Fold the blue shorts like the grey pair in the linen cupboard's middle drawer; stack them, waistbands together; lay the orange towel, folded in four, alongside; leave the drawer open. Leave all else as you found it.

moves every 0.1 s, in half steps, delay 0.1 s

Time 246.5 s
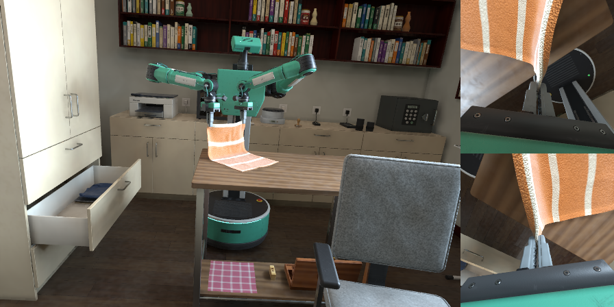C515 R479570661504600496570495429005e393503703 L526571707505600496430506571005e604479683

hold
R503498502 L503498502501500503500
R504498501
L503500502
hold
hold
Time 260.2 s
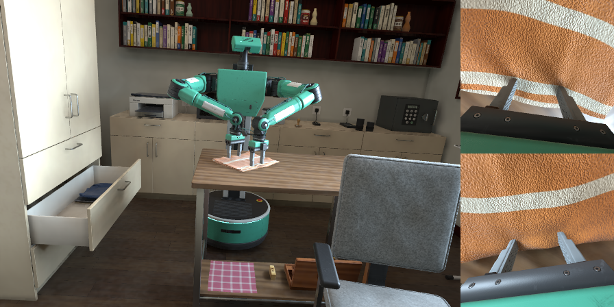C515 R515613666500600500429500430070e429523683 L545613635500600500571499571070e616517679

hold
R499504502500500500497 L501504503500500500497
hold
hold
hold
R499504502500500500494 L499504502500500500494
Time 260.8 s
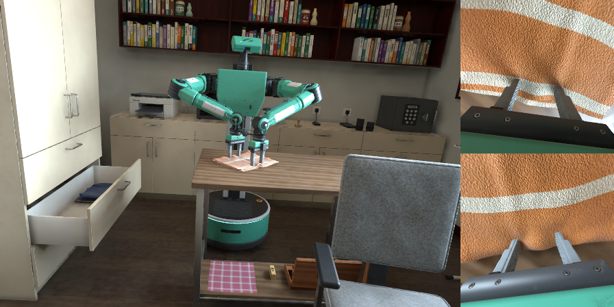C515 R515613666500600500429500430062e429523683 L545613635500600500571500571062e616517679

hold
R498504503500500500497 L501504503500500500497
hold
hold
hold
R499504502502500501494 L501504503500500500494
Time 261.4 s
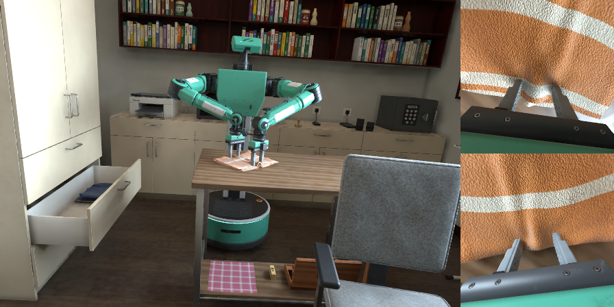C515 R515613666501600500429500430053e429523683 L545613635500600500571500571053e616517679

hold
R499504502500500500497
R499504502500500500490
hold
R499504502500500500509
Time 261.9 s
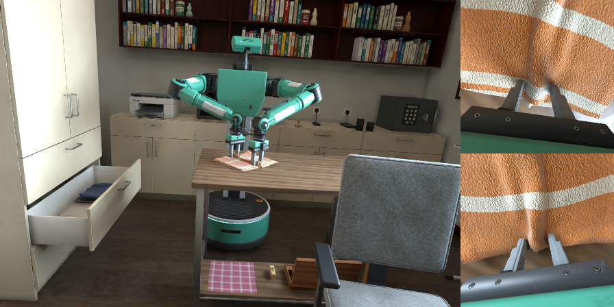C515 R515613666501600500429501430038e429523683 L545613635500600500571500571047e616517679

hold
hold
R496504502499500502494 L499504502500502500494
Le492498497
R499504502500500500497 L501504503500500500497
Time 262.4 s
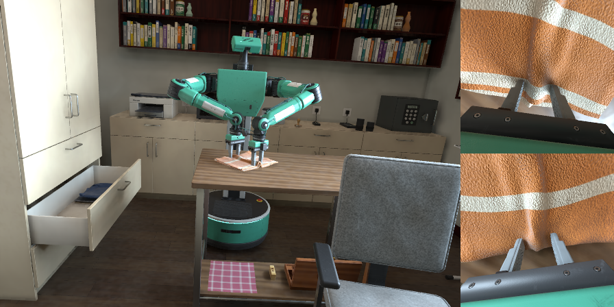C515 R515613666500600500429500430042e429523683 L545613635500600500571500570042e616517679

hold
hold
R499504502502500501494 L501504503500500500494
hold
R499504502500500500497 L501504503500500500497
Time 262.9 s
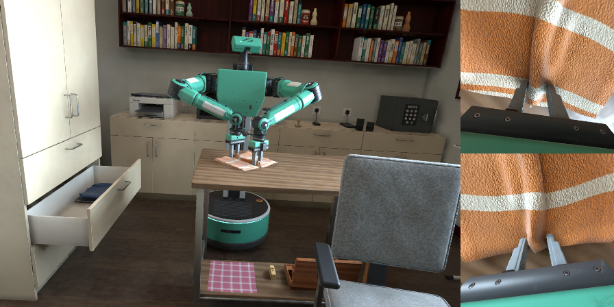C515 R515613666500600500429500430033e429523683 L545613635500600500571500570034e616516679

hold
hold
R499506502500500500494 L501504503500500500494
hold
R498506503500500500496 L501504503500500500496
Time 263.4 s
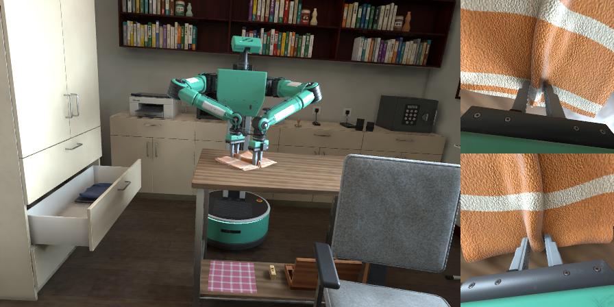C515 R515613666501600500429500430026e429523683 L545613635500600500571500570026e616516679

hold
R496506502502500501494 L502504501500500500494
hold
R499506502499500502495 L502504501500500500497
hold
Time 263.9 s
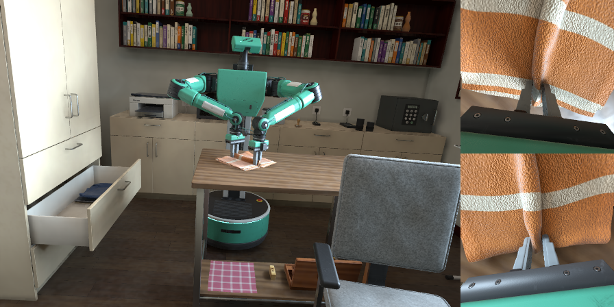C515 R515612666501600500429501430019e429523683 L545613635500600500571500570018e616516679

R498506503500500500494 L501504503501500498494
hold
R496508502502500501496 L502504501500500500497
hold
hold
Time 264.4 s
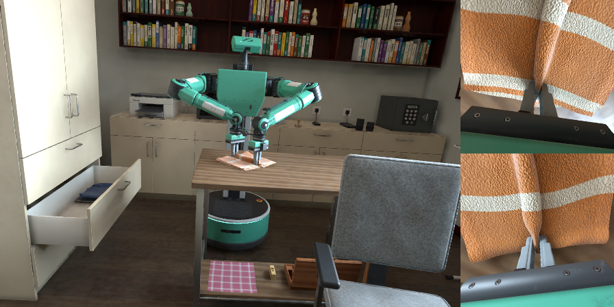C515 R515612666501600500429500430010e429523683 L545613635500600500571500570010e616516679

L502504501498500499497
R496508502500500500497
L502504501500500500497
R496506502500500500497
R496508502502500501497
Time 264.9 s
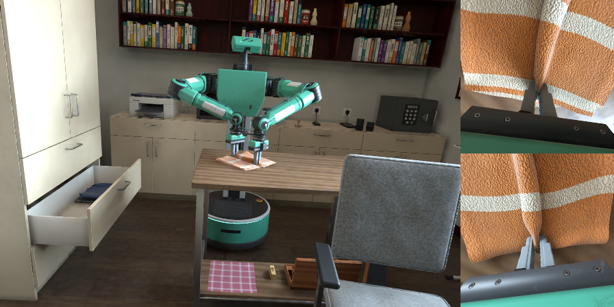C515 R515612666501600500429500430010e429523683 L545613635500600500571500570008e616516679

R496508502501500503497
hold
R496508502500500500497
R496508502500500500497
R496508502500500500497
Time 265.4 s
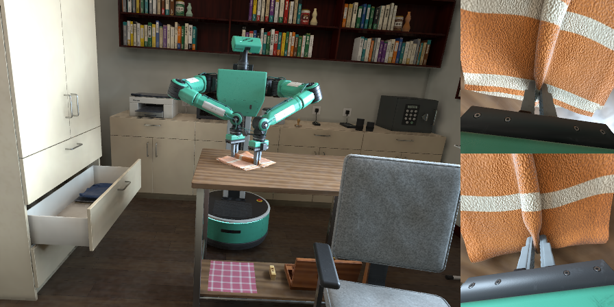C515 R515612666501600500429500430010e429523683 L545613635499600500571500570008e616516679

R496504502 L502502501
R496492502 L502488501
R496476502501500503497 L502470501
R498454503499500502497e496468499 L502450501
R498436503500500500497 L501434503
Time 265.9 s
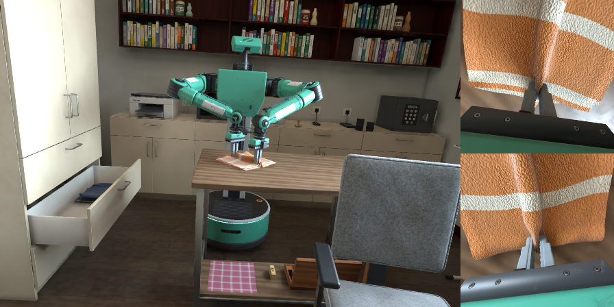C515 R514609666500600500429500430010e429522683 L545609635500600500571500570008e617515679

R498430503499500502497 L499428504e507462504
R498428503 L501430503497498501500e508462506
R497428501498498503500 L501430503496498502500e512466508
R497430501497498505500 L501430503498498503500e515470510
R499432502495498504500 L501430503498498503500e517472511
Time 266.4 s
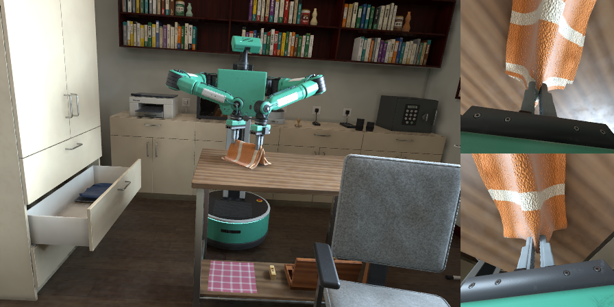C515 R514590666498600498429498429010e427510684 L545591635499600498571502571008e621505681

R499436502495498504500 L504436505495498504500e518474512
R505442503497494505500 L510442507494494506500e523474516
R514448505494490506500 L519448511494490506500e528474519
R525452505494488506497 L536452515494488506500
R536454507494486506500 L549454521494486506500
